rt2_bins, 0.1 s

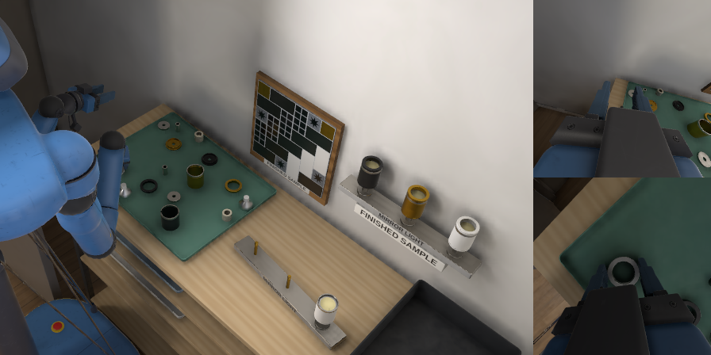R 439 155 29, 22 38 -90, 86 -51 0, 56. L 518 272 233, 94 12 -32, 12 -99 0, 42. Base. Camera -368 -1126 1573, 54 42 -73, 68 -73 8

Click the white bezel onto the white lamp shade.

0 128 125 136 128 128 124 136 128 128 128 128 128 128 142 128 128 128
